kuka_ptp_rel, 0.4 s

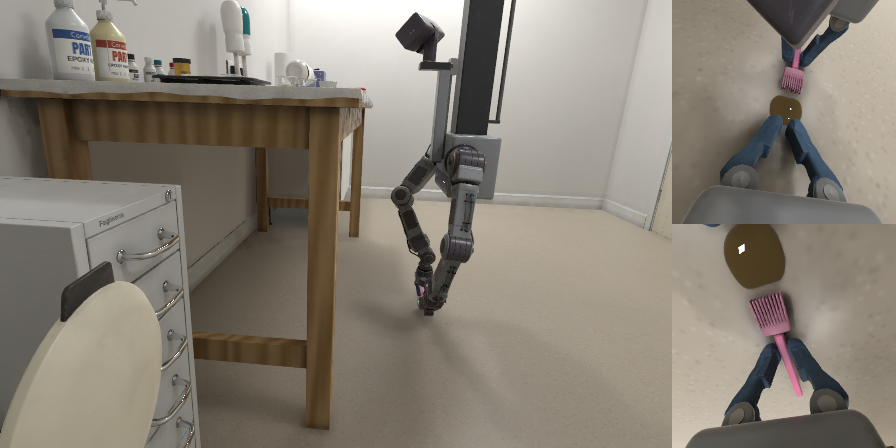R joints 45 -11 34 74 45 32 -84, 96 -72 21, 0 -12 -99, 100 2 0, 8. L joints 6 27 93 60 5 -21 3, 96 43 16, 1 -82 -58, -100 -2 0, 5. Torso joints 12. Base. Camera 341 1526 765, 8 -96 -28, -100 -9 3

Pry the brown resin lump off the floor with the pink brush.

R: PTP_REL {A1 -0.67, A2 -0.75, A3 0.16, A4 -1.71, A5 0.56, A6 -0.93, A7 -0.26}
R: GRIP(0.0)
L: PTP_REL {A1 -0.04, A2 -0.94, A3 -0.13, A4 -1.07, A5 -0.16, A6 -0.13, A7 -0.01}
L: GRIP(0.7)
